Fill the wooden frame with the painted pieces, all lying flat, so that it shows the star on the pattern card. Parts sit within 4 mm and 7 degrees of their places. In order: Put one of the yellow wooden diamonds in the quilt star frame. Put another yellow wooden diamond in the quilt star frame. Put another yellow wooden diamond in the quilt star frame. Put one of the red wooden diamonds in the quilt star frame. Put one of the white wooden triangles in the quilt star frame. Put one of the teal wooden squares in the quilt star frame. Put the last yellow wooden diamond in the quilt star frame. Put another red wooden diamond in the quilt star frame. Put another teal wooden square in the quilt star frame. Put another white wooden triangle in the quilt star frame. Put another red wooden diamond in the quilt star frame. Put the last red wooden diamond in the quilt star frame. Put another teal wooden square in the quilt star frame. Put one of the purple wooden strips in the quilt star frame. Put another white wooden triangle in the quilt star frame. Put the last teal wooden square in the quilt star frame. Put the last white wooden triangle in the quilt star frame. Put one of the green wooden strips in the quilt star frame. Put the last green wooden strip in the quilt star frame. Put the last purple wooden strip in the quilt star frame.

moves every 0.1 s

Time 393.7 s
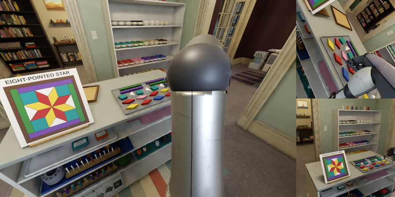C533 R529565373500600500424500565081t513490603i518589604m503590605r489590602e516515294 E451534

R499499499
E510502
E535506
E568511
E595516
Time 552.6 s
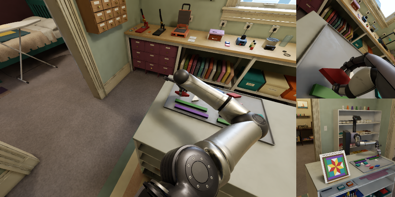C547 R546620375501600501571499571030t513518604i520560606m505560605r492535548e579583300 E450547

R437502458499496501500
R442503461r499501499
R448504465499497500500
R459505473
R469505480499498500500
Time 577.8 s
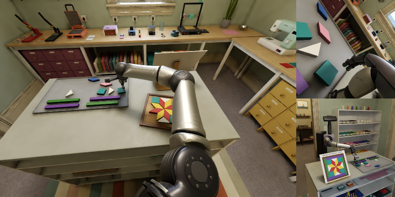C547 R454621395501600499472501596060t512503605i520575606m505575606r492534555e526567335 E450547

R485508508
hold
hold
R500499499
hold
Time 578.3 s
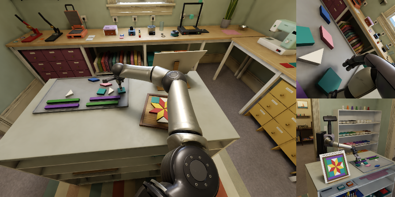C547 R450623397500600500470500595060t512503605i520575606m505575606r492534555e521567336 E450547

R500500499
R500505498500499500500
R501511498e501509501
R501518498e500511501
R501520498t500503500i500498500m500498500e499510501
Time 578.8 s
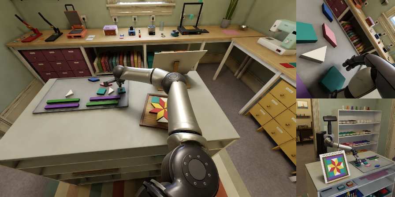C547 R450628397500600500469500595060t512503605i520575606m505575606r492534555e521569336 E450547

R500518499t501502500i500501500
R500513498t501507500i500498500m500496499r500500498
R500507499t500503500i500497500m500495500r500500501
Rt500503500i500497500m500495500r500500501
Rt500503500i500497500m500495500
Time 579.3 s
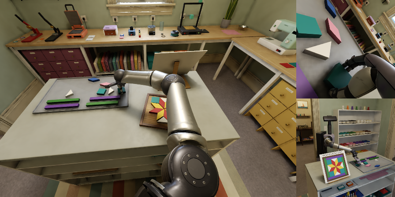C547 R450632397500600500469500595051t513507605i520572606m505570605r492534555e521571336 E450547

Ri500497500m500495500
Rt500499500m500495500
Ri500497500m500500499
Ri500496500m500501500
Rt500499500
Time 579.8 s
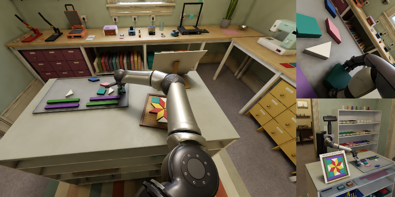C547 R450632397500600500469500595049t513507605i520568606m505568605r492534556e521571336 E450547

Ri500495500
Ri500494500
Rt500501500i500499500m500499500
Rt500508500i500498499m500496499r500500499
Rt501514499i499496499m500494499r500500497
